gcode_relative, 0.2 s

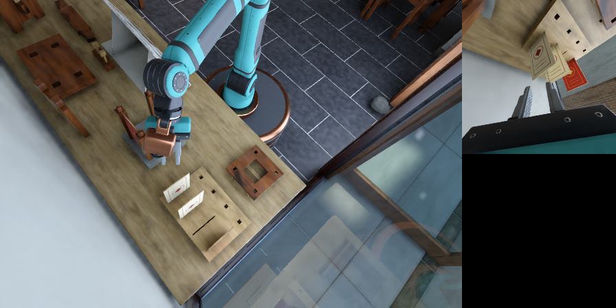R 547 519 244, 18 57 -80, -96 29 -1, 28. Camera 561 812 919, -25 -35 -90, -93 34 12

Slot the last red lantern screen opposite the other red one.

G91 G1 X-15.3 Y32.0 Z-3.9 A0.2 B-0.3 C-8.3 S28.2
